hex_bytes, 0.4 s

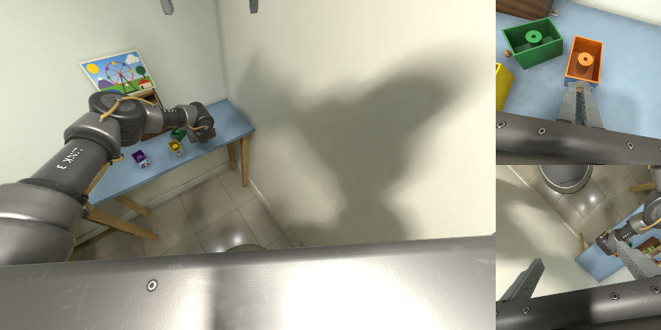R -52 66 318, 0 100 0, -100 0 -6, 110. L -250 611 582, -38 71 60, 84 0 54, 8. Base. Camera 637, 0 84 55, 100 0 0

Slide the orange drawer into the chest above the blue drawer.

8008008008008008000008887F3788800800800F3B800800800
